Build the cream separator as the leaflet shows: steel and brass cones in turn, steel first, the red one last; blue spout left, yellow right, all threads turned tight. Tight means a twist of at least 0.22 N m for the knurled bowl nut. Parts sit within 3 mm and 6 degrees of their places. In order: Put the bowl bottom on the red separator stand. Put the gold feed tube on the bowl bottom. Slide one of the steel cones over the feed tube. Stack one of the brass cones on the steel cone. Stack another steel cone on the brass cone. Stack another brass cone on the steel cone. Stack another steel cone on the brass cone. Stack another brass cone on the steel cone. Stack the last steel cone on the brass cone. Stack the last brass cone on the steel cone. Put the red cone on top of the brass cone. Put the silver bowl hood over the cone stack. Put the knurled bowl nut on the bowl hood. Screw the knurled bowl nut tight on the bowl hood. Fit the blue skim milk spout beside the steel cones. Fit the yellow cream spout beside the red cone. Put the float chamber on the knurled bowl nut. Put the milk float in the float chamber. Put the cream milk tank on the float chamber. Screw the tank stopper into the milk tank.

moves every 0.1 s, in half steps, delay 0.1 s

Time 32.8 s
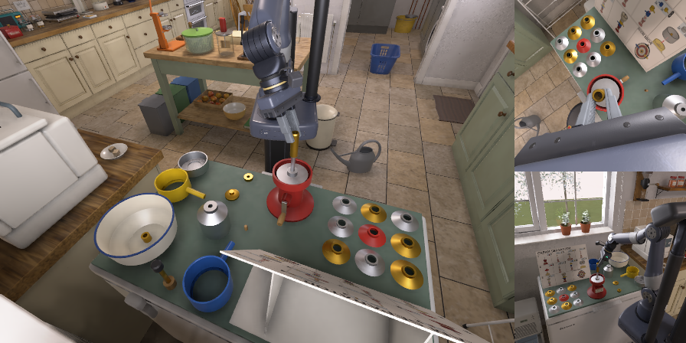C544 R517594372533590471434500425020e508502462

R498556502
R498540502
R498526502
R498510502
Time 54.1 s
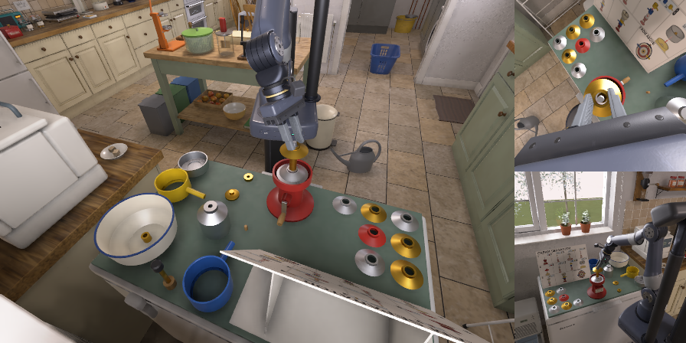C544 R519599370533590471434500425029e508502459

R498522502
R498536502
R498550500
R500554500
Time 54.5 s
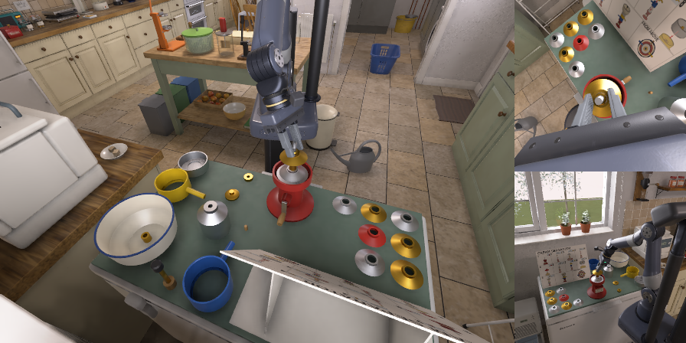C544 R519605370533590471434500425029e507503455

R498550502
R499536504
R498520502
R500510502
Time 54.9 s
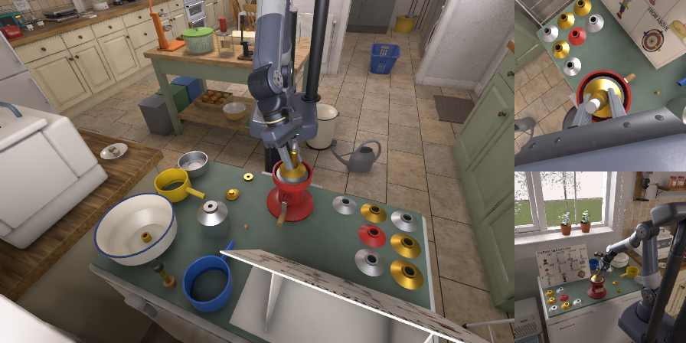C544 R519616370533590471434500425029e506505448

hold
hold
R500500500500500500518
hold
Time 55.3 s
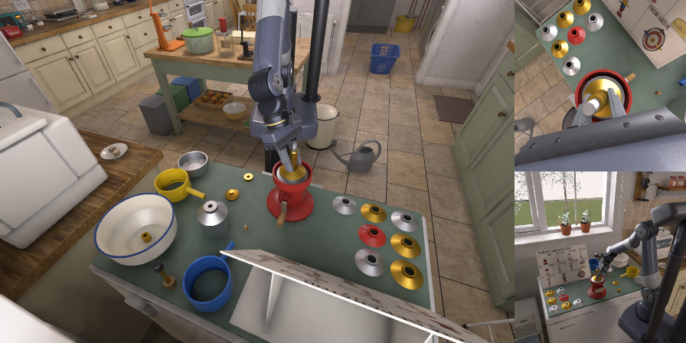C544 R519617370533590471434500425029e506506447

hold
R498500502
hold
hold
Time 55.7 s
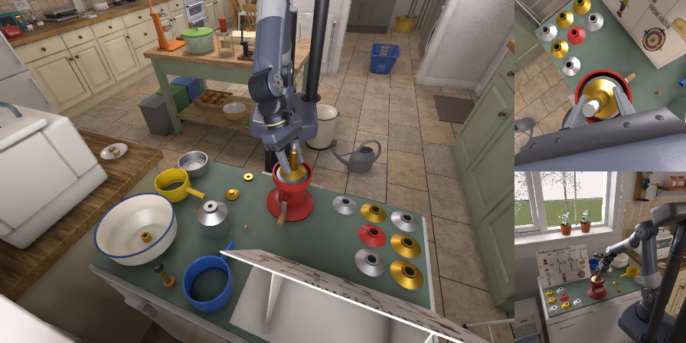C544 R519618370533590471434500425047e506506447

hold
R500478500
R500456500
R500430502
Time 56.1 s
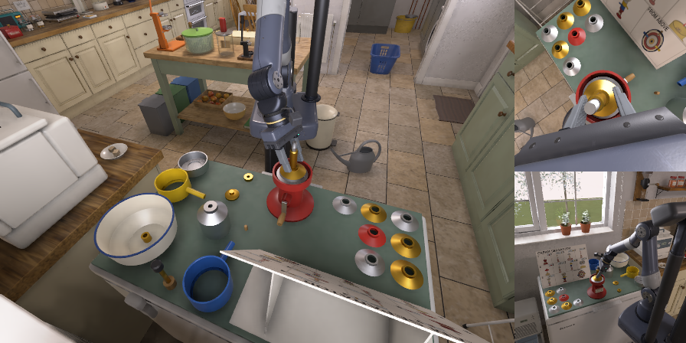C544 R519614370533590471434500425047e506505448

R500416502
R498418502
R500428500
R512450498
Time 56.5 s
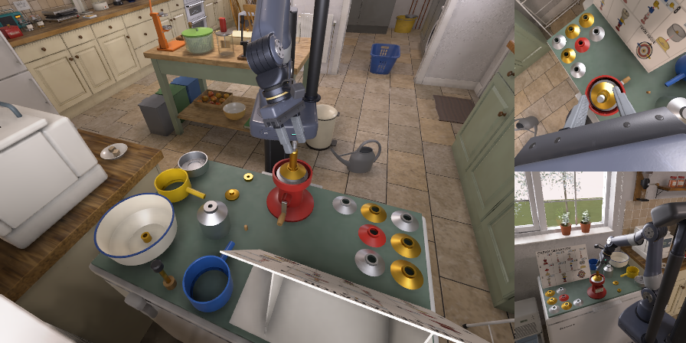C544 R519597370532590471434499425047e508502459

R528472495
R550490494500498500500
R568504493500496500500
R578532493500496500500
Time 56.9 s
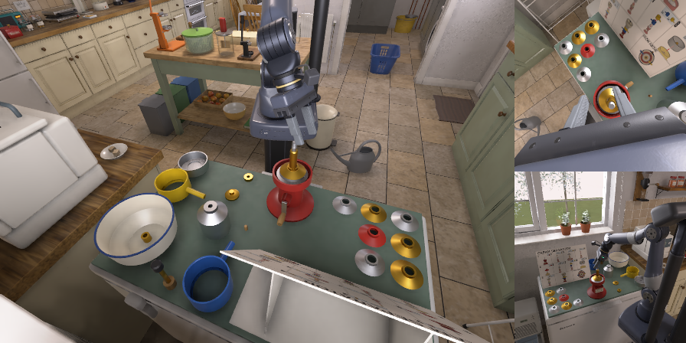C544 R527592369533590471435500424047e509502462

R574556494500496498500
R566572495500496498500
R558582496500496500500
R552586495500496500500
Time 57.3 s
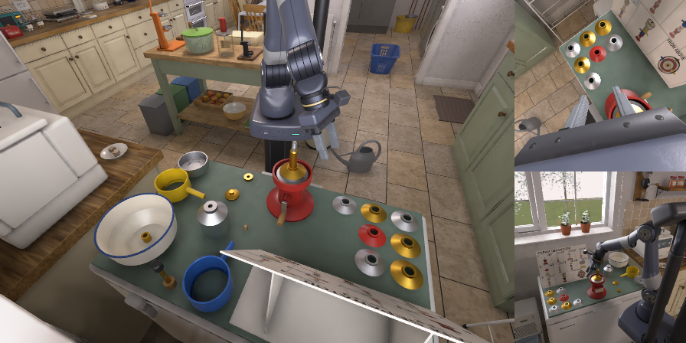C544 R543605368534590473437500422047e513504454

R548590496
R546592498500496498500
R546588498
R544586497498496500500
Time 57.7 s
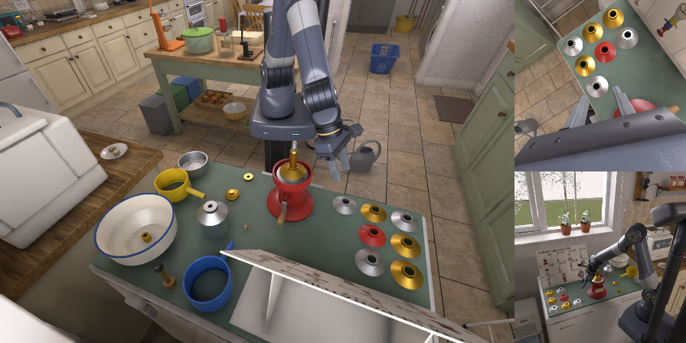C544 R554626367535590474439500421047e519509440

R538576498
R528556499
R520540501
R508518501
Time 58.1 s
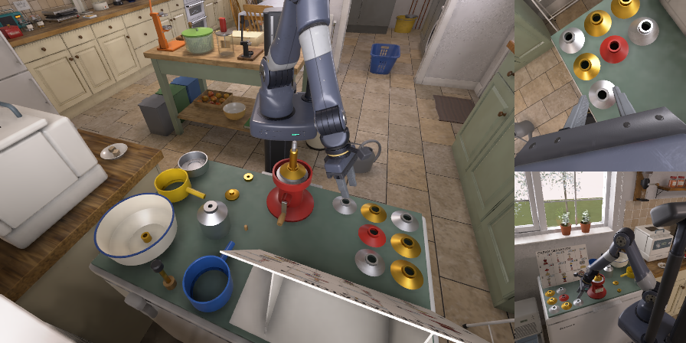C544 R562641366535590474440500420047e526518427

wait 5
R498498502
hold
hold
hold
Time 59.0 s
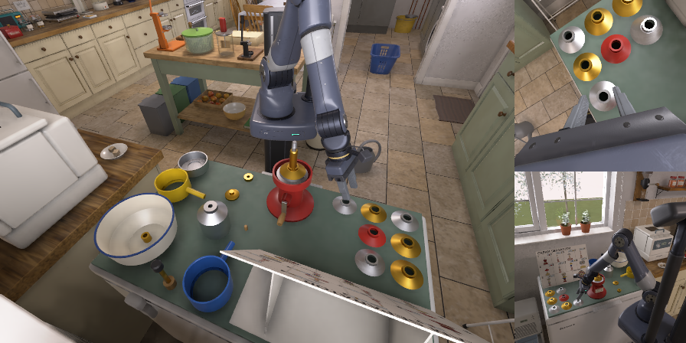C544 R563642366535590474440500420047e527519426

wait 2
R498514500
R498532500500498500495
R500538500
R498538500500500500494
R498530502
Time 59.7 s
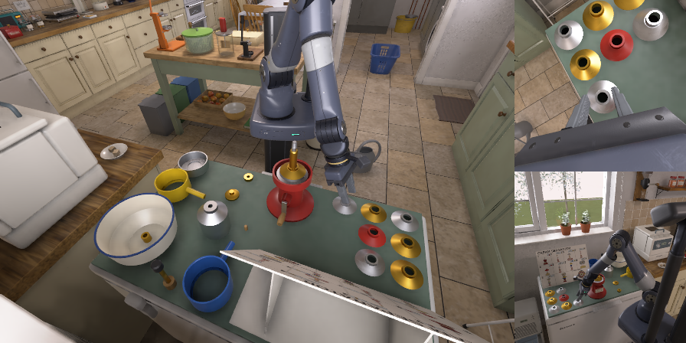C544 R563648366535590474441500419042e529523422

R498522502
R498512502
hold
hold
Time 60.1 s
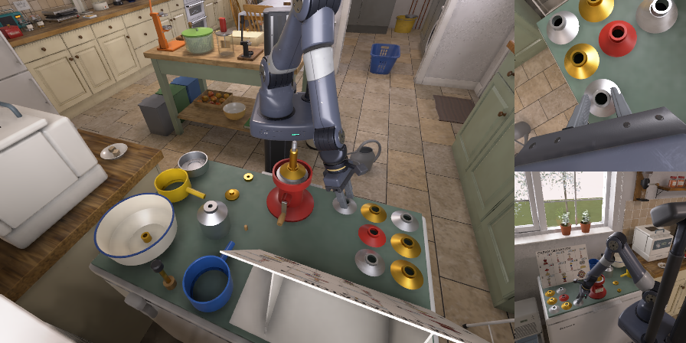C544 R563654366535590474441500419040e530526418

R498498502500500500460
hold
hold
hold
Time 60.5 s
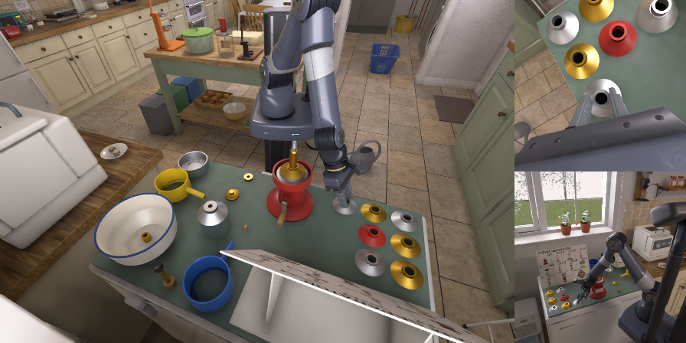C544 R563653366535590474441500419029e530526418

hold
hold
R498480500
R496458501
R490434502500502500500
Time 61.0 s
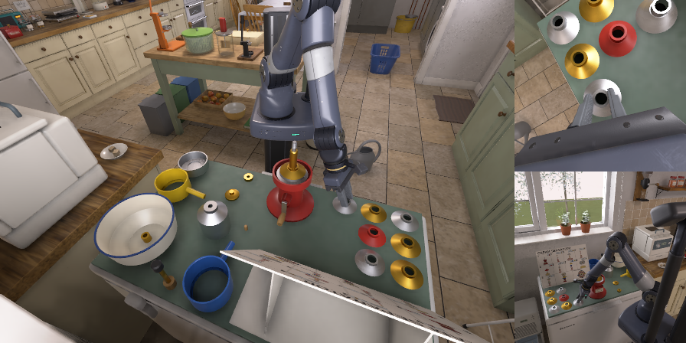C544 R563652366535590474441500419029e529525419

R482418503500504498500
R472408505
R466406504500502500500
R462408504
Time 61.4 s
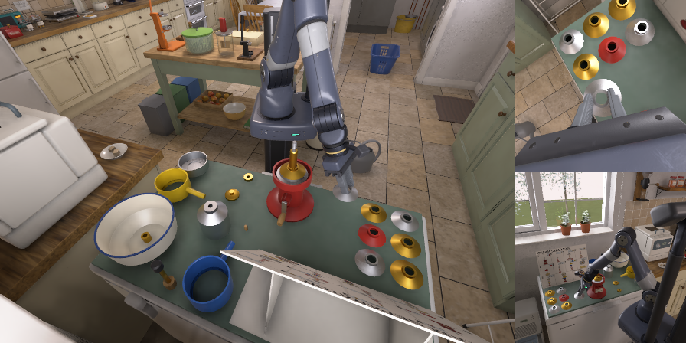C544 R560638367535590473439500420029e524515431

R460406505500502500500
R458408505500504500500
R456408505500504500500
R454410506
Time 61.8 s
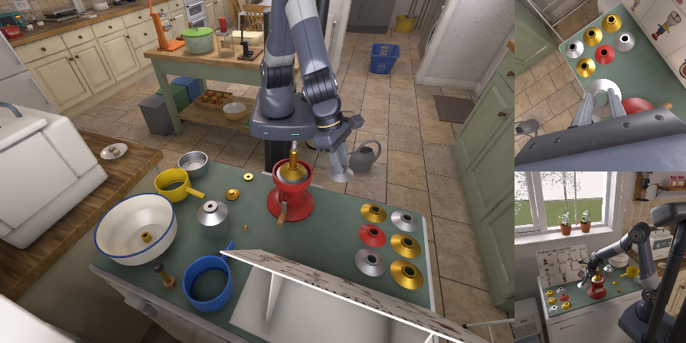C544 R551615367534590473438500422029e517507445

R452412506500502500500
R448418505
R440420506500504500500
R432434507
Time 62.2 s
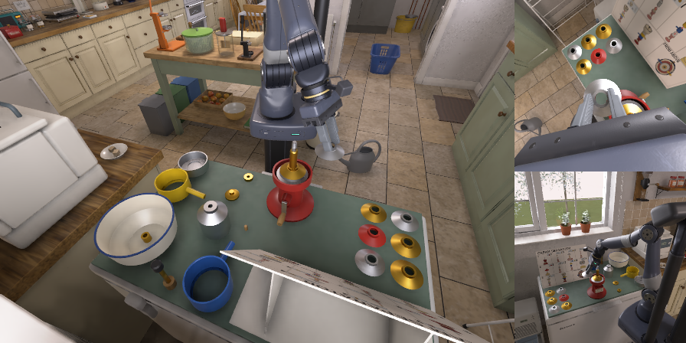C544 R542598368534590472436500423029e512502458

R426454508500504500500
R426480508
R435498509
R456512505
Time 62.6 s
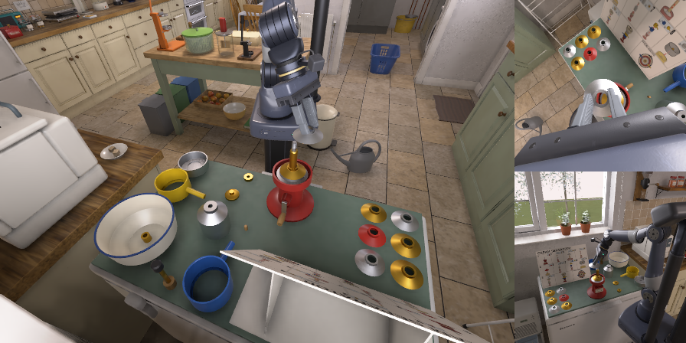C544 R526585370533590471434500425029e509501465

R478520504
R492514501
R498504500500502500500
hold
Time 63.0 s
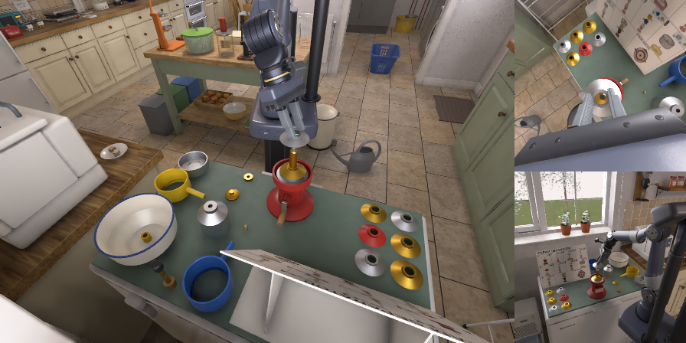C544 R518588370533590471434500424029e508501464

hold
hold
hold
hold
R500500500
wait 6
R500508502500500502500
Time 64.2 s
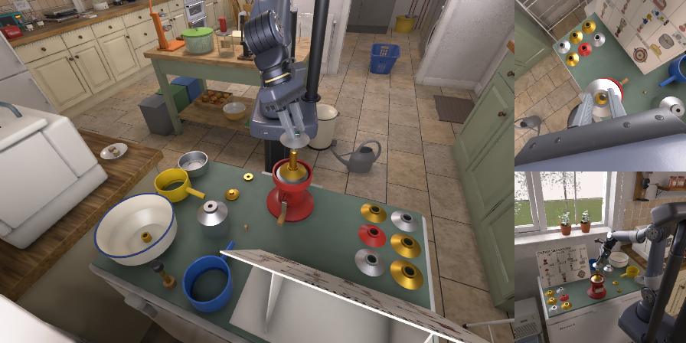C544 R518589370533590471434500425029e508501463

R501522504
R501538504
R500548502
R500540502
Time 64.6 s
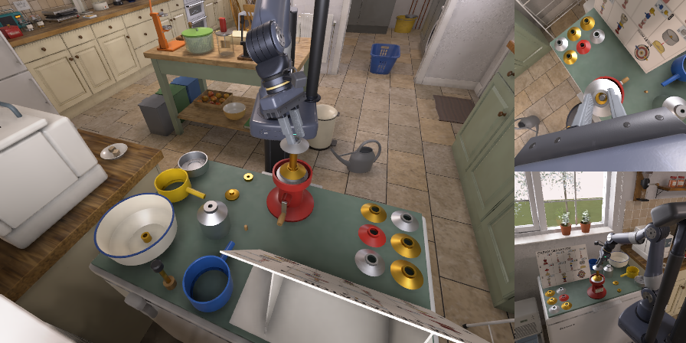C544 R519595371532590471434500425029e508502462

R498528502
R498522502
R498522500
R498532502
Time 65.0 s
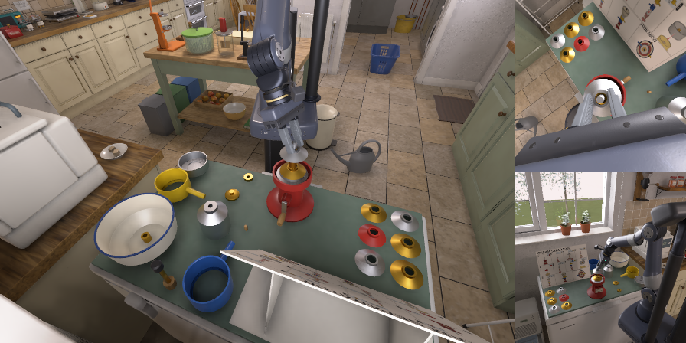C544 R519602371532590471434500425029e508503458

R498542502
R500548502
R500544502
R498532502
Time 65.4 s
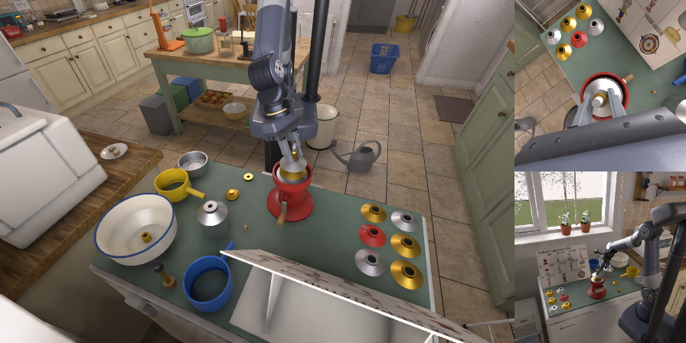C544 R519611371532590471434500425029e507504452

R498520502
R498510500
hold
hold
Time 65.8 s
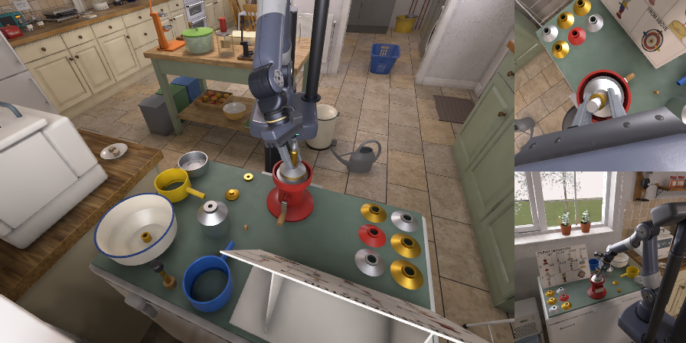C544 R519615370532590471434499425029e507505449

R500500502500500500518
hold
hold
hold
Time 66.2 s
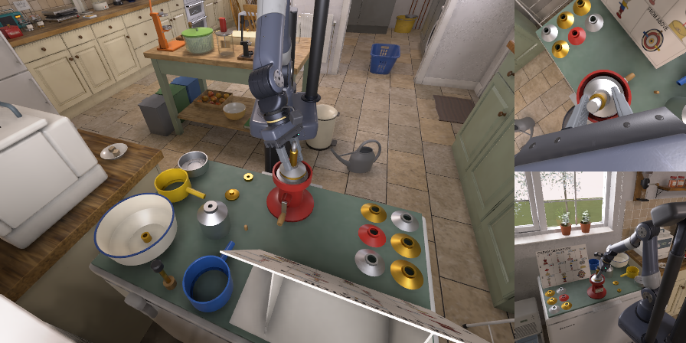C544 R519615371532590471434499425046e507505449

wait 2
R498480500
R498456500
R500432500
R500418500
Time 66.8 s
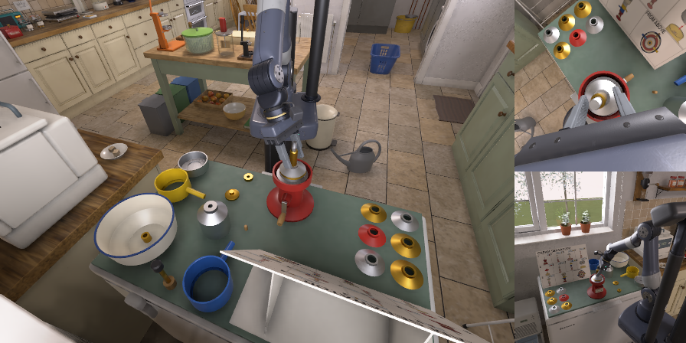C544 R519611370532590471434499425047e507504452

R500418500
R502432502
R514460498
R529488493
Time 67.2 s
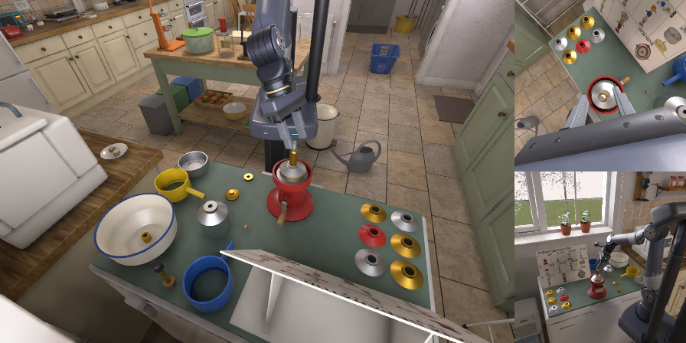C544 R519594371532590471434499425047e508502461

R551518489
R565540487
R573554486
R573560486
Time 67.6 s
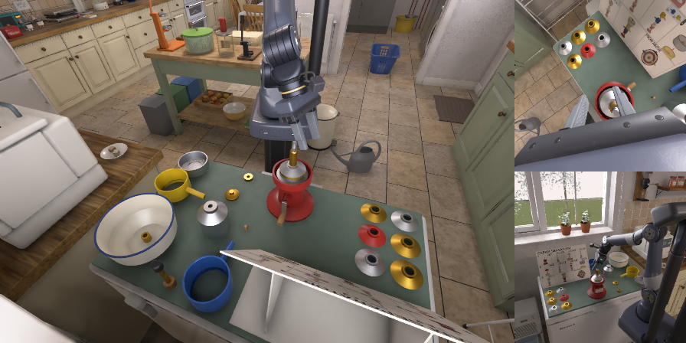C544 R530597368532590471434499425047e510502459

R573562488
R575564487
R575564485
R575564485
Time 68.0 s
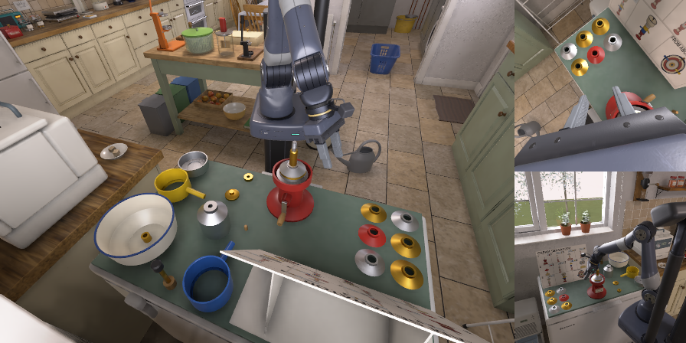C544 R546611365532590471434500425047e516506448

R575562485
R575562485500500498503
R575562485
R573562488
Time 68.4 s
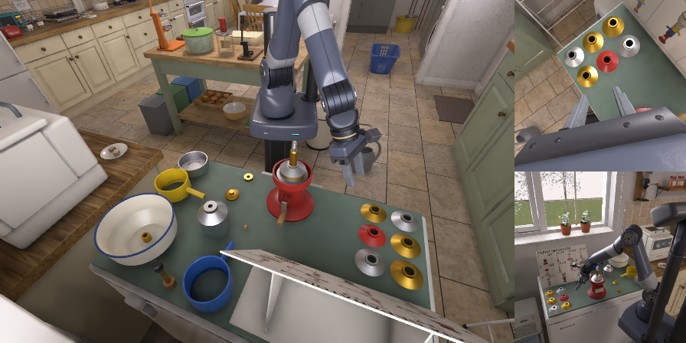C544 R563625362532590471434500425050e525513435

R569558488
R561552488
R545540490
R530526495
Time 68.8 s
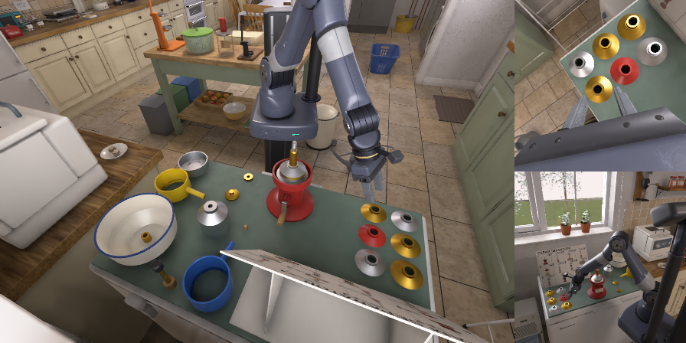C544 R579639359532590472434500425050e536522425

R514512500
hold
hold
hold
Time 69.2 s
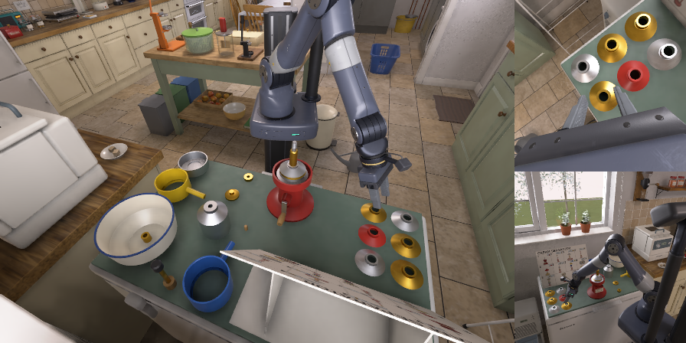C544 R583643358532590471434500425050e539525423

hold
hold
R498496502
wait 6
R496516503500500500497
R496532501500500500493
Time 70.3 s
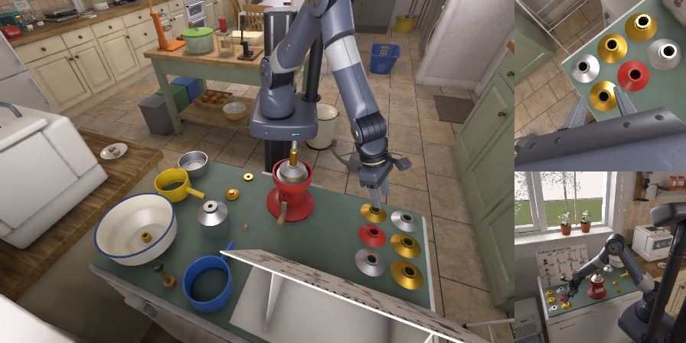C544 R583642358533590471434500425050e539525423

R498540500
R498538500498500500497
R498530502
R498522502
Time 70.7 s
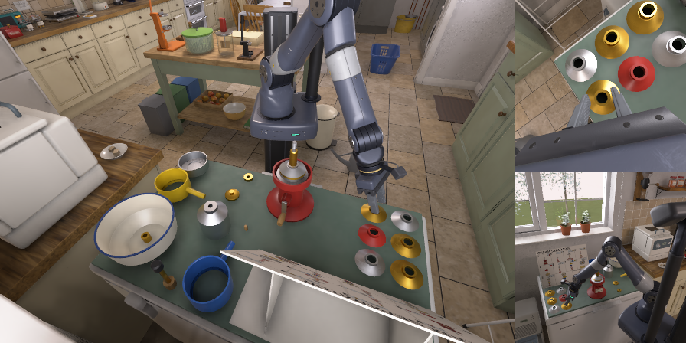C544 R583650358532590471434500425040e541530419

R498510502
hold
hold
hold
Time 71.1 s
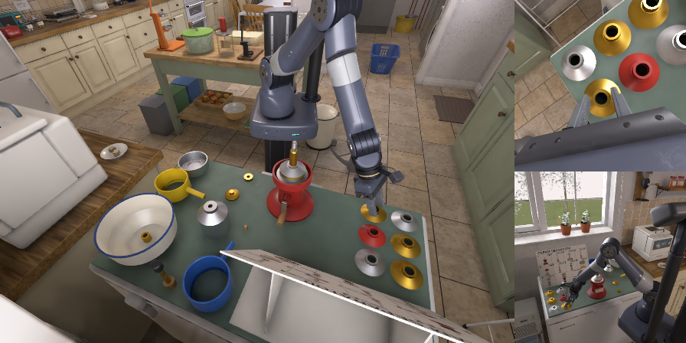C544 R583654358532590471434499425040e542531418

R498498502500500498460
hold
R498498500500500500500
R498500500
hold
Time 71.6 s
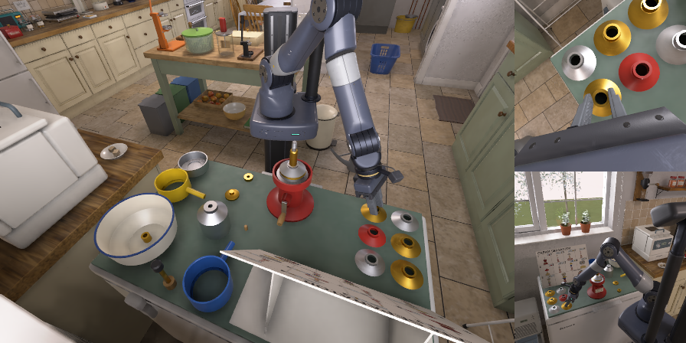C544 R583653358533590471434500425029e541531418

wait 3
R498482500
R494458501
R485434505
R475416506
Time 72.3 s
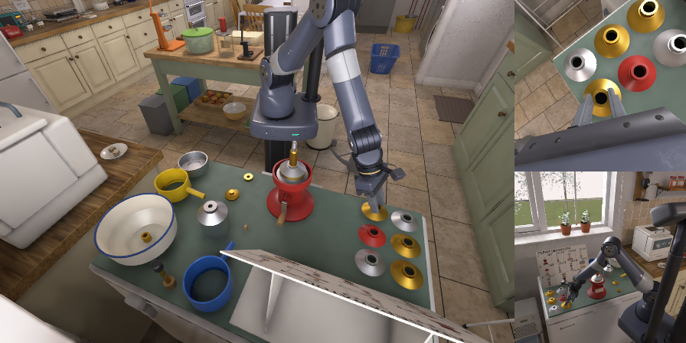C544 R583649358533590471434500425029e540529420

R463410510
R453408512
R447410511
R445412511
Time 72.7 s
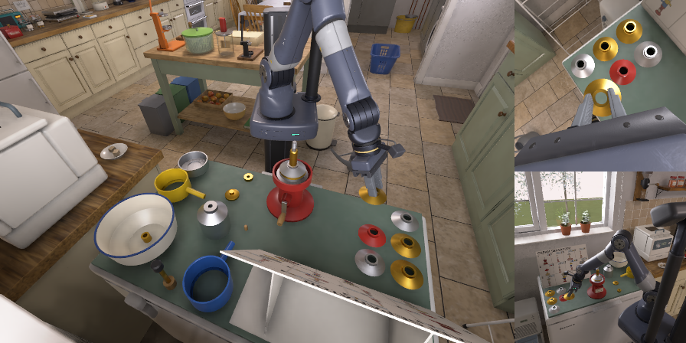C544 R575631360533590471434500425029e532517430

R443416514
R442418514
R439416512
R437418513
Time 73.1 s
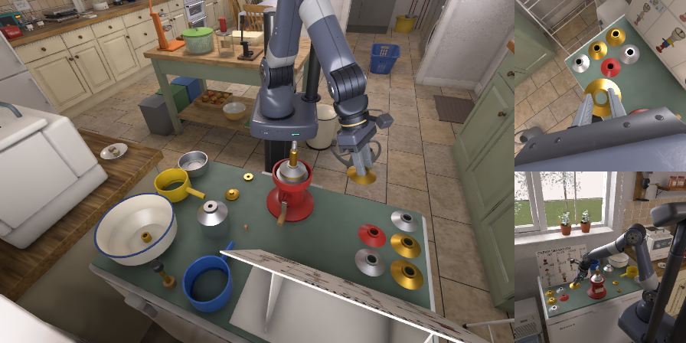C544 R565614362533590471434500425029e522508443

R435422513
R431424514
R426432517
R418442518
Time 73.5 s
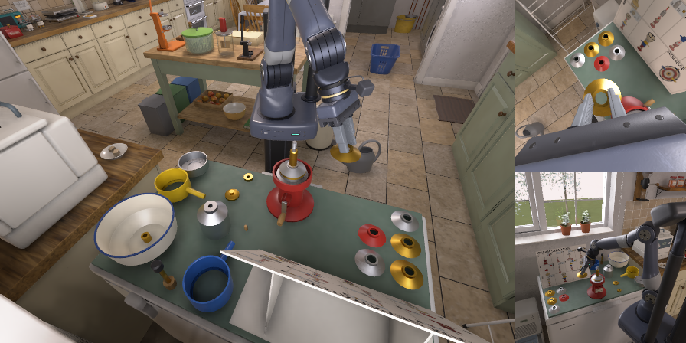C544 R549594365533590471434500425029e515503455

R410462519
R408480520
R414494519502500500500
R426502517
